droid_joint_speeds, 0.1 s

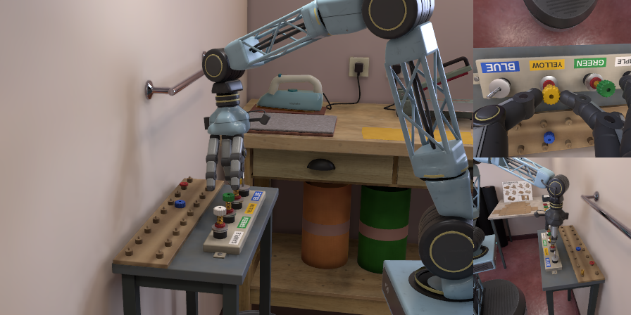R joints 14 12 -20 104 7 74 -112, 525 -267 95, -10 13 -99, 26 96 10, 23, tips 0 -25 176, 30 102 173, 0 21 178, -30 102 173. Torso joints 274. Camera 495 1294 607, 2 -96 -28, -100 -2 0

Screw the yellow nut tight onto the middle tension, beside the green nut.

[0.00, 0.01, 0.00, 0.03, 0.00, -0.04, -0.01, 0.95, 0.000, 0.000, 0.000, 0.000, 0.000, 0.000, 0.000, 0.000, 0.000, 0.000, 0.000, 0.000, 0.000]
